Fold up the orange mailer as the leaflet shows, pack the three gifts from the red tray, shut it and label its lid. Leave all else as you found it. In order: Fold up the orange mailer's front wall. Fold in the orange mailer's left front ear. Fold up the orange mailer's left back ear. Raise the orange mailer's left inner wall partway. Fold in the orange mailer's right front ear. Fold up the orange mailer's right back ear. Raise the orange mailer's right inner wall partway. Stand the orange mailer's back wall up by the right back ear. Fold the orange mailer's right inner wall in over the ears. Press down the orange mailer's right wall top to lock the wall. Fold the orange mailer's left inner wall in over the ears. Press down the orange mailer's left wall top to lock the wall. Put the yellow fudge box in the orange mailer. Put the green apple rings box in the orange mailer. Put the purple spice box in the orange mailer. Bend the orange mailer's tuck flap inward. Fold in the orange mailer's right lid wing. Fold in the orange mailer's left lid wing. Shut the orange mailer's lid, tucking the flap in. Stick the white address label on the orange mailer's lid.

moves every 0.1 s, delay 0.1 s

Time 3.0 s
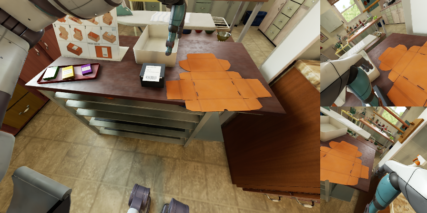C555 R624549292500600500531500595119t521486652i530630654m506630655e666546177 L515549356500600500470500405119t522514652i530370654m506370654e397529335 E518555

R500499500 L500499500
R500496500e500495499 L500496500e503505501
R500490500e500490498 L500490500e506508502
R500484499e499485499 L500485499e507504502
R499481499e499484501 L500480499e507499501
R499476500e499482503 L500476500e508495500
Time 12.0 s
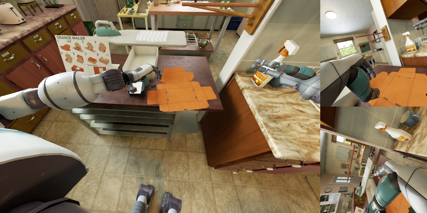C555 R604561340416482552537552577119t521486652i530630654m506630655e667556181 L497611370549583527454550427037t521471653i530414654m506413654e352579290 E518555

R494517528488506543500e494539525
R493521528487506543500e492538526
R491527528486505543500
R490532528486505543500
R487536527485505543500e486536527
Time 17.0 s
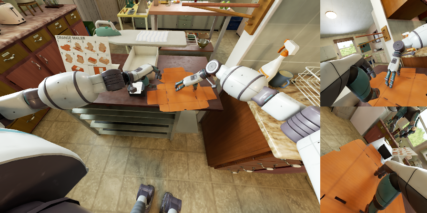C555 R554652393497595531400497498119t521486652i530630654m506630655e627582281 L497611370549583527454550427037t521471653i530414654m506413654e352579290 E518555

R500506500
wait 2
R500505501
hold
R501506501500501499500t501500500i502499500
R503508501500503499500
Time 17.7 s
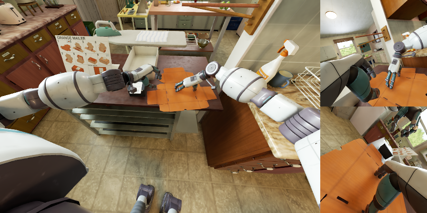C555 R554653393496595531400496498119t521486652i529630653m506630655e626583281 L497611370549583527454550427037t521471653i530414654m506413654e352580290 E518555

R506508501499505499500t502500500
R510509502499507499500t503500500
R513509503500509499500i500496502
R515509503500510499500t506499500i500495502
R516509502500510500500i500493502
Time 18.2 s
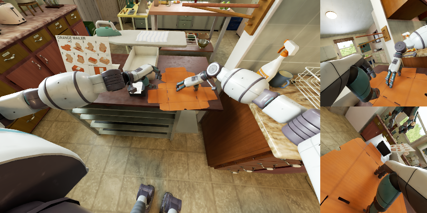C555 R557653393499595531400497507119t518487652i531634652m506630655e629583279 L497611370549583527454551427037t521471653i530414654m506413654e353580291 E518555

R517509502500511500500t507498500i500492503
R516509502500511500500t508499500i500492503
R515509502500511500500t509500500i500491503
R516509502500511500500i500491503
R516509501500511500500t509502501
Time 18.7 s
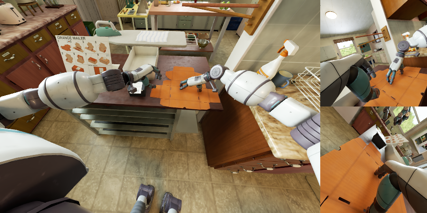C555 R564653395505595531403496525119t519484651i530632653m506630655e633582276 L497611370549583527454551427037t521471653i530414654m506413654e353580291 E518555

R515510501500511500500i500491503
R515510501500511500500t508504501
R515510501500510500500t508505502i500490503
R514510501500510500500t508507502
hold
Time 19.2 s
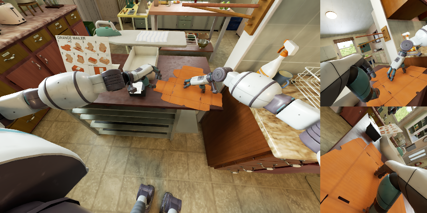C555 R571653395511595530409497542119t522484650i530631653m506630655e637580273 L497611370549583527454551427037t521471653i530414654m506413654e353580291 E518555

R505510500i500490503
hold
Ri500489503
Rt506506501
Ri500488503
hold
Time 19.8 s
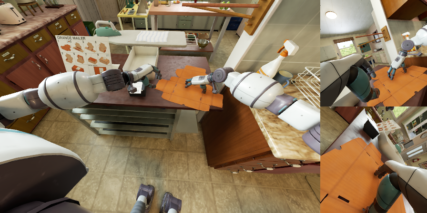C555 R573653395512595529411497546119t523485651i530631653m506630655e637580272 L497611370549583527454551427037t521471653i530414654m506413654e353580291 E518555

Rt507505501
R502511500t506505501i500488503
Rt505505501i500487503
Ri500486504
Rt504505501i501485504
Ri501484504
Rt504505501
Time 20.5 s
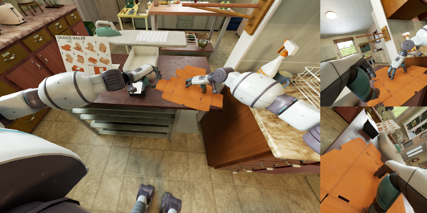C555 R573653395512595529412497547119t523486651i529627654m506630655e637580272 L497611370549583527454551427037t521471653i530414654m506413654e353580291 E518555

R502511500499501500500
Rt503505501i502486503
hold
Rt503505501
hold
hold
Rt503505501
hold
hold
Ri502487503
Rt502505501
hold
hold
Rt503505501
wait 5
Ri502487503
hold
hold
L516515499500501499500
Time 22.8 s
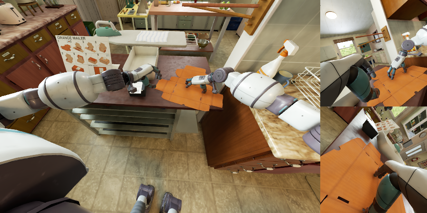C555 R573652395512595529412496548119t522487651i530625655m506630655e638580272 L497611370549583527454551427037t521471653i530414654m506413654e353580291 E518555

L532530496501502498500
Rt503504501 L539537495501502497500
L539535495501501497500e530548501
Ri502488502 L538535494501502497500
L537535495501502497500
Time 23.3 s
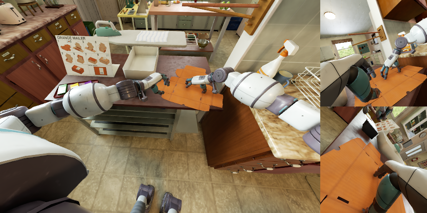C555 R573652395512595529412496548119t522487651i530625655m506630655e638580272 L512624367553581526454553429037t521471653i530414654m506413654e364599292 E518555

L533535496501502497500
L527534497501501497500
L519533500
L511531502
L505519503
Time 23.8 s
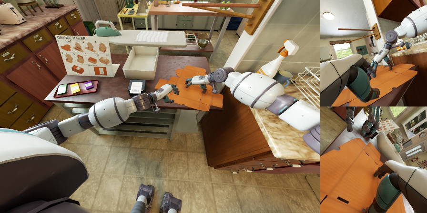C555 R573652395512595529412496548119t522487651i530625655m506630655e638580272 L528642365558578526455557431037t521471653i530414654m506413654e379619288 E518555

L502508501500500500500
L500501501
hold
hold
hold
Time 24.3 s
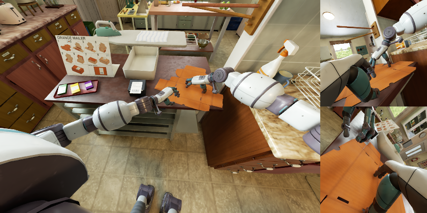C555 R573652396512595529412496548119t522487651i530625655m506630655e638580272 L529647365558577526455557431037t521471653i530414654m506413654e381622286 E518555

L501502503
Rt503504501 L502502503
hold
Ri501488503
hold
hold
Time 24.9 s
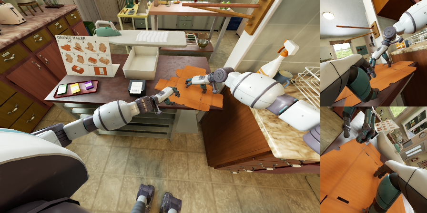C555 R573652395512595529412496548119t522487651i530624655m506630655e638580272 L529647366558577526455557431037t521471653i530414654m506413654e381622286 E518555

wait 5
R503514500
R503516500
R503519499
R503521500t504504501
R503523500 L501502503
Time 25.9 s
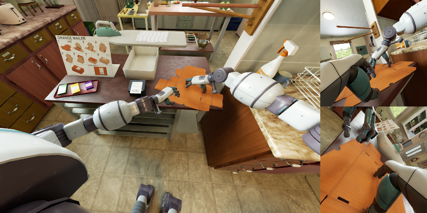C555 R573653396512595529412496548119t522487651i529624655m506630655e638580272 L529647366558577527455557431037t521471653i530414654m506413654e382622287 E518555

hold
R504524500i503489502
hold
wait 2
Ri504488503 L502503504
L502505504
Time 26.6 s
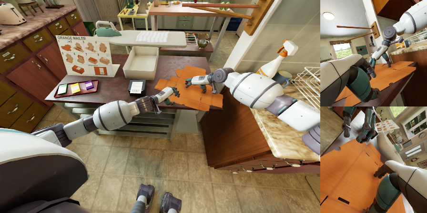C555 R573653396512595530412496548119t521487651i528624655m506630655e638580272 L529647366558577527455557431037t521471653i530414654m506413654e382622287 E518555

L502506504500501499500
L502506505
Ri504488502 L502506505500500500500
Ri505489502 L502506503
L502506503
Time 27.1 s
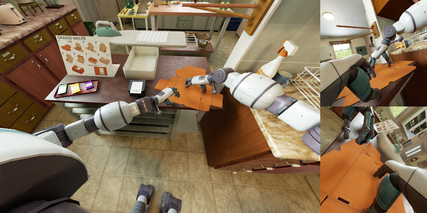C555 R573653396512595530412496548119t521486651i529624655m506630655e638580272 L529649367558577527455558432037t521471653i530414654m506413654e382623287 E518555

L501502503
Ri504488503
hold
Ri504488503
hold
hold
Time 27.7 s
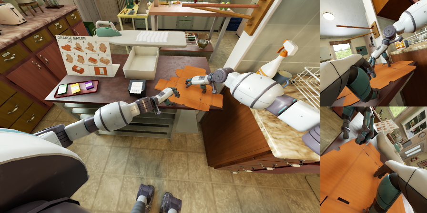C555 R573652396512595530412496548119t521487651i529624655m506630655e638580272 L529649367558577527455558432037t521471653i530414654m506413654e382623286 E518555

hold
Ri505489502 L502503506
L504504509
Ri505490502 L505504511
L505503512
Ri504489503 L503501509
Ri504488503 L502501506
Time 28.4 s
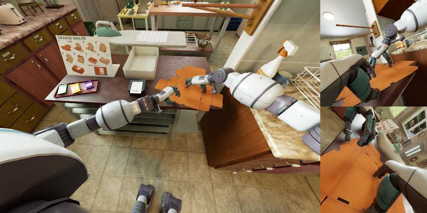C555 R573652396512595530413495548119t521487651i530624655m506630655e638580272 L531649370558577526455558432039t522472653i530414654m506413654e384623289 E518555

L502499505t498497500
L501497503
Ri504489502 L499499498t498495500
Ri504490502 L498503494t498494499
L499508496t500498500
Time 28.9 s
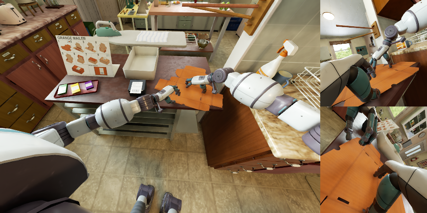C555 R573652396512595530413496548119t521487651i530624655m506630655e638580272 L530647369558577526455558432038t521472654i530414654m506413654e383622289 E518555

L501510501499499500500
L502508505t501501500
L503504508
L504503510t500502500
L504503511
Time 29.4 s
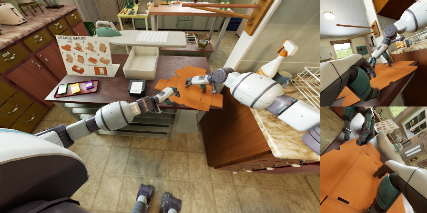C555 R573652396512595530413496548119t521487651i530624655m506630655e638580272 L530649368558577527456557431036t522470653i530414654m506413654e384624287 E518555

Ri504489502 L503502508
L502501506
R503525500 L502496506
Ri504488503 L503490506501500500500t498497499
L503487507503499501500
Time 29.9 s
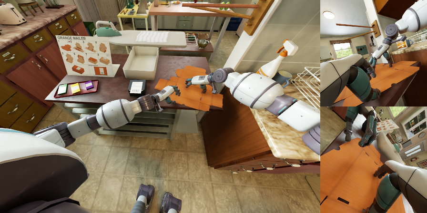C555 R573652396512595530413495548119t521487651i530624655m506630655e638580272 L531648370558577526456557431041t523475654i530414654m506413654e384623289 E518555

L503487507504498501500t498494499
L503487509505498501500t497491499
L504487510505498501500t497489499e506503502
L505488512505497501500t497488498e508503503
Ri504489502 L506490513505497501500t497487498
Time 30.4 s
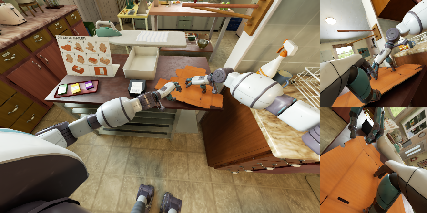C555 R573652396512595530413496549119t522487651i530624655m506630655e638580272 L532640372556576533457561434044t522478654i530414654m506413654e386624290 E518555

L508492515504497502500t498486498
L508494517503497502500t498486498
L509497519503497502500t499487498
R503526499i505488503 L509500519502496502500
L509502519501497502500
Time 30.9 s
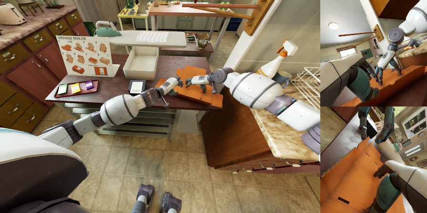C555 R573653397512595530413496549119t521487651i529624655m506630655e638580273 L534635378552575540458563435035t521469653i530414654m506413654e392625294 E518555

L509504519500498502500t500498499
L509506519499498502500t500501500
L508508518497498503500t500502500
Ri506489502 L507512519495499504500t500504501
L506515520494499504500t500505501
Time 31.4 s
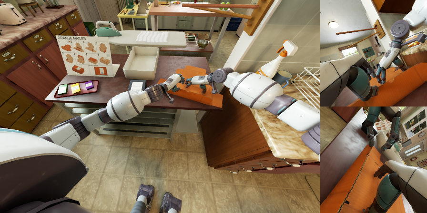C555 R573653397512595530413496549119t521487651i529624655m506630655e637580273 L538635386546578542459561432030t521463652i530414654m506413654e398625299 E518555

L506517522495500503500t500505501
L506517522496500502500t499505501e508493515
Ri506488503 L505513516t499504501
L502508507499500501500
L497502492t498504501
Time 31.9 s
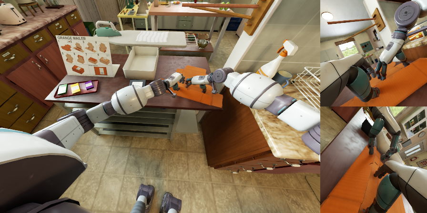C555 R573652396512595530413496549119t521487651i529624655m506630655e637580273 L540641394542583536456553427036t522469653i530414654m506413654e402621307 E518555

L491500478
L488506469
L488513469
L493512481t500499500
L499506495e495500495
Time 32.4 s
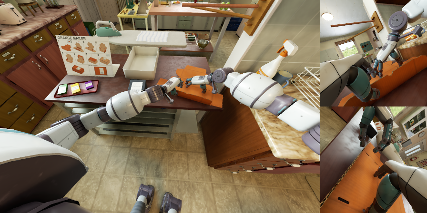C555 R573652396512595530413496549119t521487651i529624655m506630655e638580272 L535642381542584536456553427039t520473654i530414654m506413654e395624298 E518555

Ri506488503 Lt501498499
hold
Ri506488502
Ri506489502
Ri506490502 L501504504
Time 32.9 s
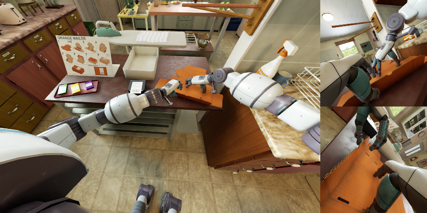C555 R573653397512595530413496549119t522486651i530624655m506630655e637580272 L534643379542583536456553428037t521471653i530414654m506413654e394624297 E518555

L502505504
Ri506489502
hold
Ri506488503
hold
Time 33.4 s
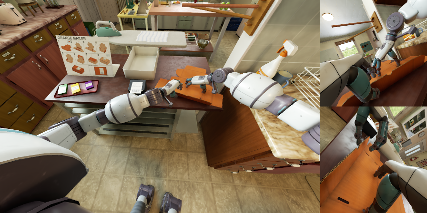C555 R573653397512595530413496549119t522486651i530624655m506630655e637580272 L534643380542583536456553428037t521471653i530414654m506413654e395624297 E518555

hold
L492507509492500499500
L483510514484501498500
Ri506489502 L479510517481502498500
L479511517481502498500
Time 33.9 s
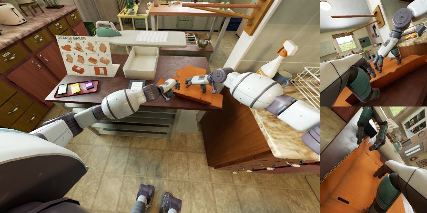C555 R573653397512595530413496549119t522487651i530624655m506630655e637580273 L530645382544587523456543421037t521471653i530414654m506413654e391620300 E518555

L479510517481501498500
L479511516481501499500
L481510517482502499500
Ri506488503 L483508519484502498500
L489503522488501499500e499479516
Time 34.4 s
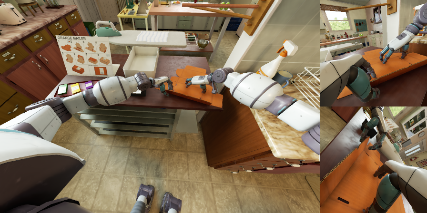C555 R573653397512595530413496549119t521486651i530624655m506630655e637580272 L518650388547588493455517412037t521471653i530414654m506413654e383603310 E518555

L496498524492500499500e506486515
L505495526496500500500e512493514
L512494527
Ri506489502 L519497524t500499500
L523499520
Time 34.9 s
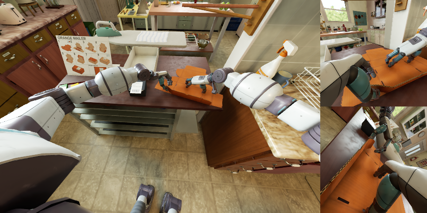C555 R573653397512595530413496549119t522486651i530624655m506630655e637580273 L519647399548586484455509411039t521473653i530414654m506413654e387597318 E518555

L527502514t500497500
L529505509
L529508501t500496500
Ri506488503 L528509495t501497500
R503526498 L523510489
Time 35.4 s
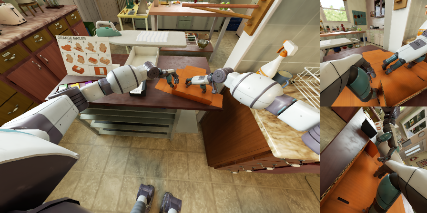C555 R573653397512595530413496549119t522486651i530624655m506630655e637580272 L532647403548586484455508411037t520471653i530414654m506413654e400600324 E518555

L518510485e505508498
L513510482
L509508483
Ri506489502 L505506490t502501500
L502503499
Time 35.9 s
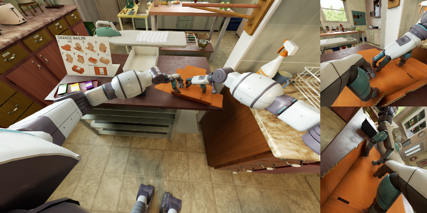C555 R573652396512595530413496549119t522486651i530624655m506630655e638580272 L540650394548586484455509411035t521469653i530414654m506413654e403605322 E518555

L496500510t501502500
L490496520
L482493525t500502500
Ri506488503 L474492524t500502500
L466495515t499501500
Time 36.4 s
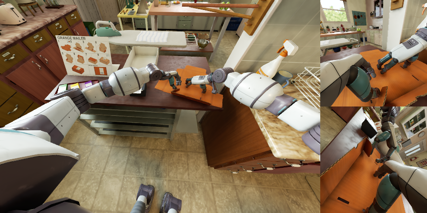C555 R573652396512595530413496549119t522486651i530624655m506630655e637580272 L534647400548586484455509411037t522470653i530414654m506413654e401602323 E518555

L464499508e472486493
L477502503
hold
Ri506489502
hold
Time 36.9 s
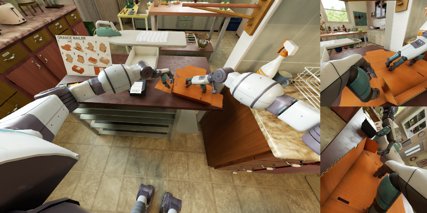C555 R573652396512595530413496549119t521486651i530624655m506630655e638580272 L522645401548586484455509411038t522471653i530414654m506413654e391596321 E518555

hold
hold
hold
L502500516504505503500
Ri505488503 L503496528508511507500
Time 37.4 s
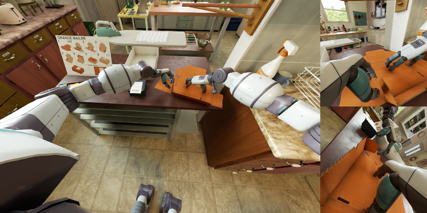C555 R573652396512595530413496549119t521486651i530624655m506630655e638580272 L522645402547587484454509412038t522471653i530414654m506413654e391596321 E518555

L504494533510513508500
L504496531510513508500
L504497530511513507500
L504497531512513505500
Ri506489502 L505500530512513502500
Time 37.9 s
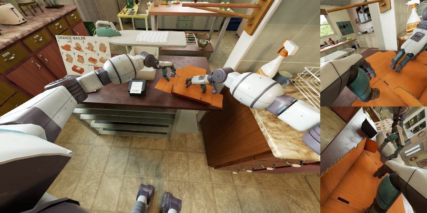C555 R573652396512595530413496549119t521486651i530624655m506630655e638580272 L523641418533594493432518429038t522471653i530414654m506413654e401591330 E518555

L506502530512512500500
L507504530513512498500
L507505529513512497500
L507509525512510497500
Ri505488503 L507514521510509497500
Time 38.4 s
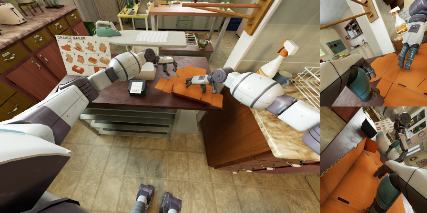C555 R573652396512595530413496549119t521486651i530624655m506630655e638580272 L526640433535593507419534452038t522471653i530414654m506413654e412594333 E518555

L506522516507506498500
L505525510504503499500e516510498
L504520505e508505499
hold
Ri505489502
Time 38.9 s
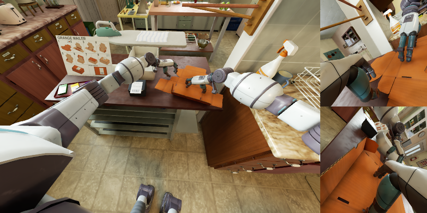C555 R573653396512595530413496549119t522486651i530624655m506630655e637580272 L528648438539591513417541462038t522471653i530414654m506413654e422600333 E518555

hold
hold
L501508503
L502511502500501500500
L503511501
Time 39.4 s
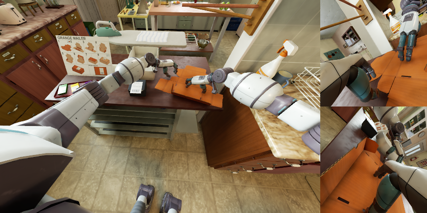C555 R573653396512595530413496549119t521486651i530624655m506630655e638580272 L528649438538591513417540462038t522471653i530414654m506413654e422600333 E518555

Ri505488503 L505507501
L508506500
L510506500
L508504501
L505502501
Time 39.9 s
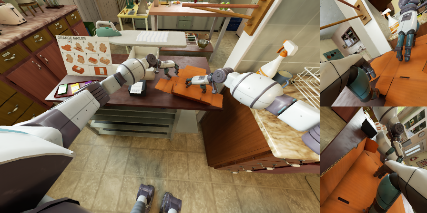C555 R573653397512595530413496549119t521487651i530624655m506630655e638580272 L531650437538591513416540463038t520471653i530414654m506413654e423601333 E518555

Ri506489502 L503500502
L501498503t503498500
Ri506490502 L497500505
L493505506t503498500
Ri505489503 L494510505
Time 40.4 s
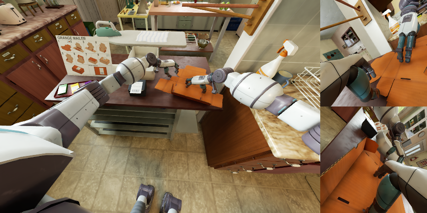C555 R573652396512595530413496549119t521487651i530624655m506630655e637580272 L530648437539591513416541463038t522471653i530414654m506413654e422600333 E518555

Ri505488503 L498512504t499500500
L504509502t499500500
L507506501
Ri506489502 L509506500
L509506500
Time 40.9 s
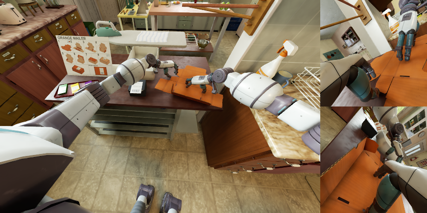C555 R573653397512595530413496549119t521487651i530624655m506630655e638580272 L530650437539591513416541463036t521470653i530414654m506413654e423601333 E518555

Ri506490502 L507505500
L505503501t501501500
L505498501500500499500t503500500e497497501
Ri505489503 L505492501500501498500
L505488501499503495500t505498501
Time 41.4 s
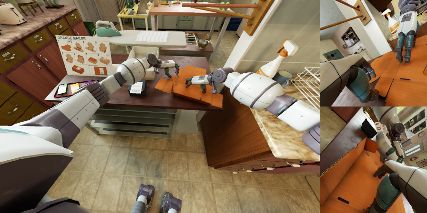C555 R573653396512595530413496549119t522487651i530624655m506630655e638580272 L532648436539591514416541464040t518474653i530414654m506413654e423601333 E518555

Ri505488503 L505490500499504493500
Ri506489502 L506491499498505491500t506496500
Ri506490502 L507491499498506489500t507495500
Ri506491502 L509493498497507488500t507494499
L510496497497508487500t507494499
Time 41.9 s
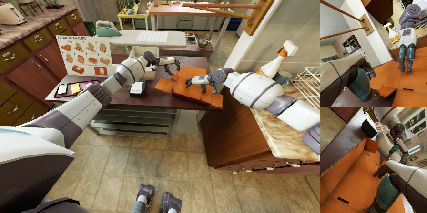C555 R573653397512595530413496549119t521486651i530624655m506630655e638580272 L533640435553584508421553471040t519474654i530414654m506413654e425603332 E518555

L513498497498508487500t508494499
L515501497498507489500
L518505496498505493500
L519508496498503499500t504502501
L520510496498500506500t501505502
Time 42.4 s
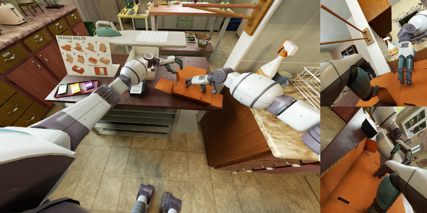C555 R573653397512595530413496549119t521487651i530624655m506630655e637580273 L539636432567574499427565478031t526465652i530414654m506413654e435606332 E518555

L521508497498497511500t499504501e494491505
L522509495499497510500t498504501
L522510495499498507500t497503501
L523513494499499504500t497503501
L522514495t498502500
